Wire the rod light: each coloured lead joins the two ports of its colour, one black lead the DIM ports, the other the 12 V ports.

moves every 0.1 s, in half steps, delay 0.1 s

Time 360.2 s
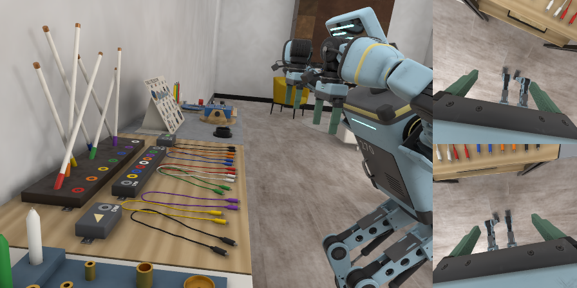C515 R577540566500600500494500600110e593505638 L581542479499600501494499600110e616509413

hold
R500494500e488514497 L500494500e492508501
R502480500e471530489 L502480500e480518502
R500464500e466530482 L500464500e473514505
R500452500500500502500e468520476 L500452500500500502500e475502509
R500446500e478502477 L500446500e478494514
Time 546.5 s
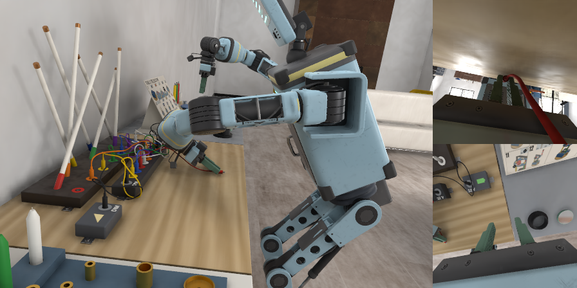C515 R486543631490599501506500600043e553502673 L510599525582557497505500600011e496538464

L494456495499500512500
L491428495500500520500
L491416493501500524500
L487410489503502527500e506420468
L484412484501502528500e512416467
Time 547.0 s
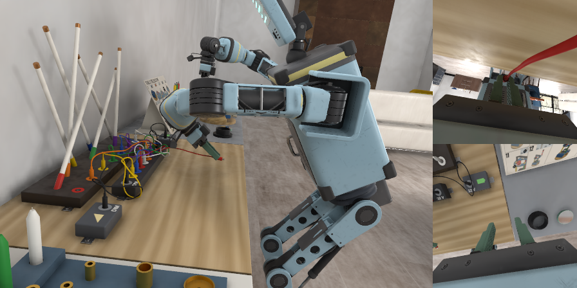C515 R486543631490599501506500600043e553502673 L508583524572569497505500600011e496525458

L473418471501500528500e519422458
L463426456501500530500
L453444436501500530500
L444464423502500532500
L439480415502502532500
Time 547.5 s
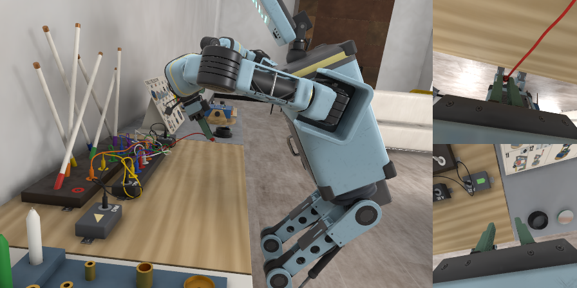C515 R486543631490599501506500600043e553502673 L498564512549587497505500600011e501506445

R500500500 L437488412500502534500e540480434
L435490412500500534500e544484434
L435490412500500534500e543492438
L438492411500500534500e545500439
L438492411502500534500e547504441
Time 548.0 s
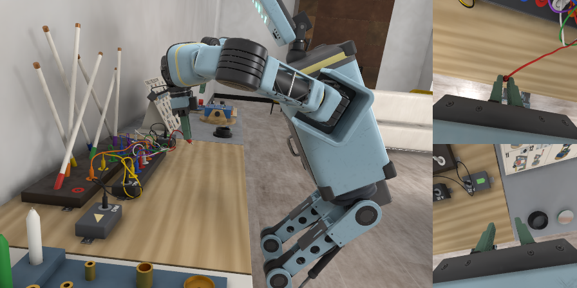C515 R486543631490599501506500600043e553502673 L481560488519598499506500600011e513501426

L435494412502500534500e546510445
L431494416500502534500e541512454
L420498425500500534500e532514465
L411504436502500534500e521516476
L403512449502500536500e508520487
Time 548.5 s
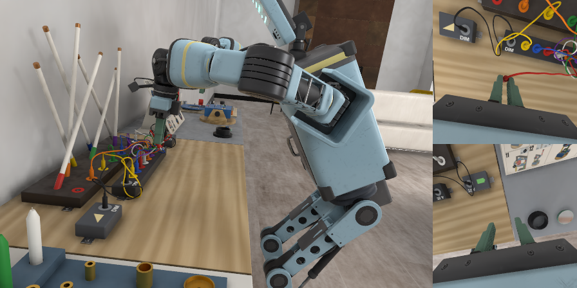C515 R486543631490599501506500600043e553502673 L461559465486599501506500600011e524504413

L398516460502500536500e496518498
L392520472502500536500e487516507
L390522480502500536500
L391524484502500536500
L395528484502500534500
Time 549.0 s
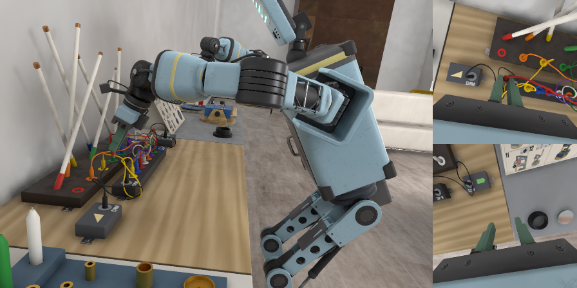C515 R486543631490599501506500600043e553502673 L432564456455589503507500600011e522509413

L411538488502502522500
L429548490
L456560497e468526531
L480566502e484522518
L494560501e489522511
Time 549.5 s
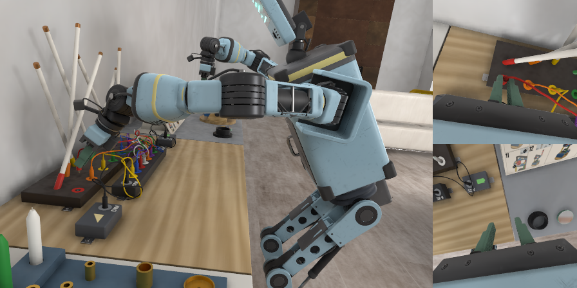C515 R485543631490599501506500600043e553502673 L413576453444583504507501600011e514517420

L498548502
L500532502
L500510502
hold
hold
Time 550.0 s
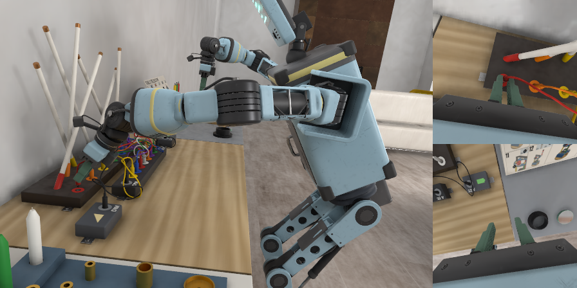C515 R486543631490599501506500600043e553502673 L413585453443582504507500600011e512521421

hold
L500512500
L500522500500500502500
L498526500
L500524498
L500530500
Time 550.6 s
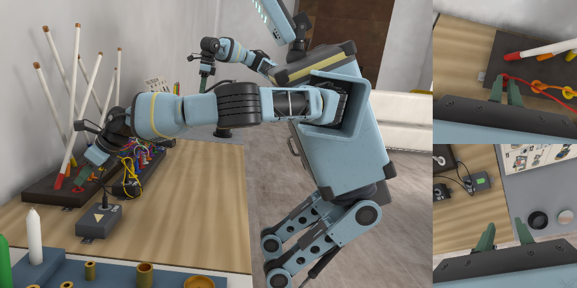C515 R486543631490599501506500600043e553502673 L412588453442582504507500600011e512523421

L500536500
L500534500
L502526500500500496500
L502514500
L502502500
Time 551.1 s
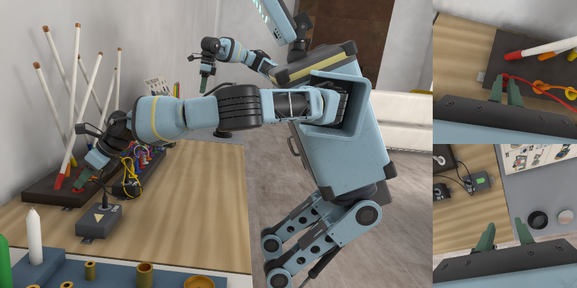C515 R486543631490599501506500600043e553502673 L412589453441581504507500600012e512524421

L502500500
hold
hold
hold
L502500502500500498511
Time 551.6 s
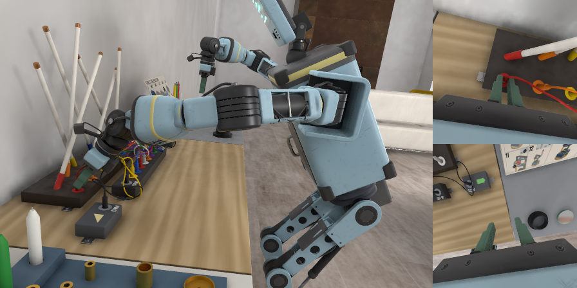C515 R486543631490599501506500600043e553502673 L412589453442581504507500600012e512524421

hold
L500498500
hold
L500496500
L508480499e509484491
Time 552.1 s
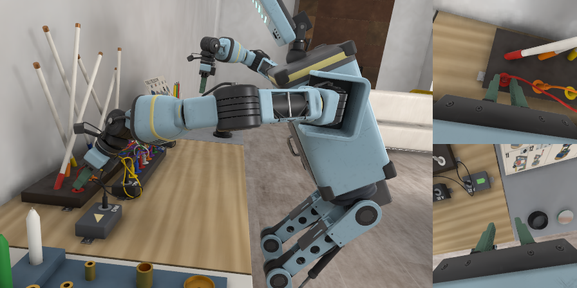C515 R486543631490599501506500600043e553502673 L412589453443582504507500600023e512524422

L518458498500500500506e516474482
L528438499500500498500e519468478
L532428502501500494512e523464478
L538418506499500490500e518460484
L545414511500500486510e519456488
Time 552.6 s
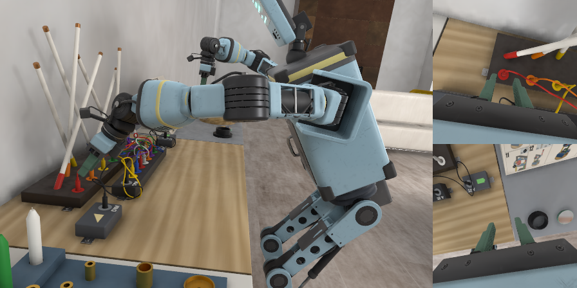C515 R486543631490599501506500600043e553502673 L418577453444583504507500600039e517517417

L558422519500500484500
L569432528500500484510
L581450535498500484500
L588462542498500486510
L592470544500500486500e519478490
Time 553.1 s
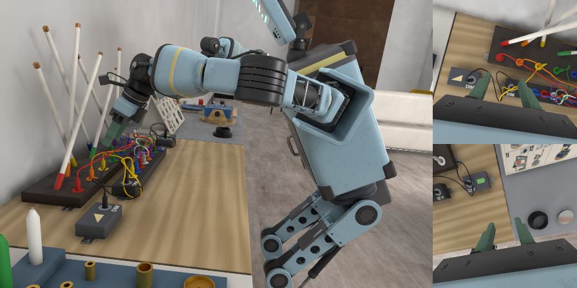C515 R486543631490599501506500600043e553502673 L435557459456590503507500600059e523507413

L592474544500500484510e517476494
L591476546500498484500e512478497
L591474546500498484510e510478499
L590476544500500484500
L586478542500500486500
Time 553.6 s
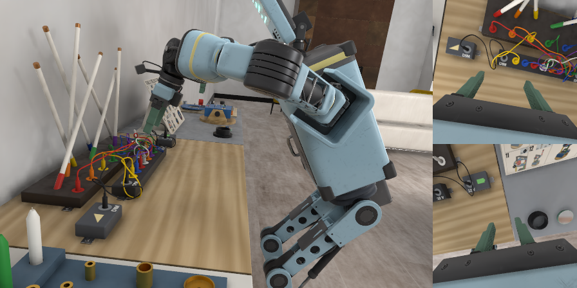C515 R486543631490599501506500600043e553502673 L460549471468595502506500600089e527501411

L568482536499500490500
L547488525
L525496513
hold
L500500500
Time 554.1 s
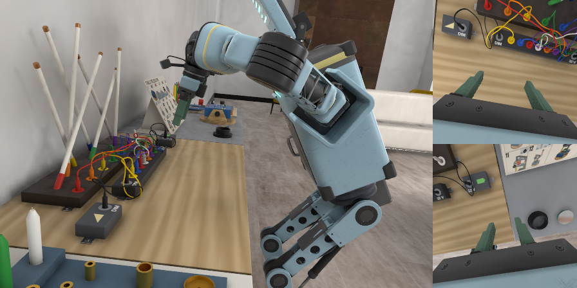C515 R486543631490599501506500600043e553502673 L476545479474597501507500600089e528498411

hold
L500500502
hold
hold
hold
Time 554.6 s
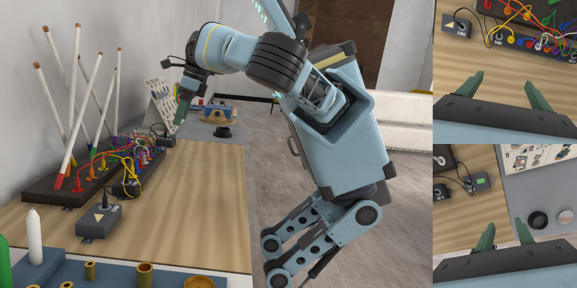C515 R486543631490599501506500600043e553502673 L476545479475597501507500600089e528498411

hold
hold
hold
hold
hold
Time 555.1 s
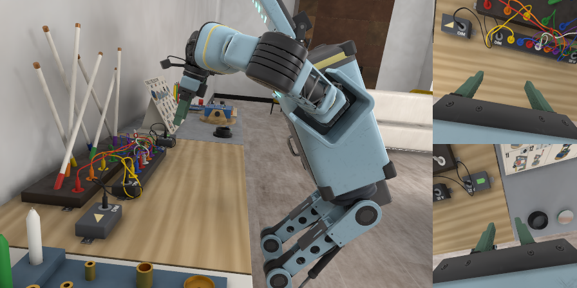C515 R486543631490599501506500600043e553502673 L476545479475597501507500600089e528498411

hold
hold
hold
hold
hold
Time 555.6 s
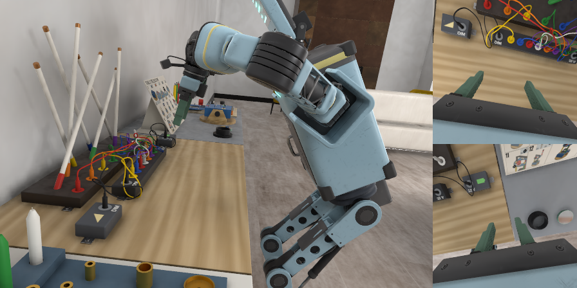C515 R486543631490599501506500600043e553502673 L476545479475597501507500600089e528498411

done
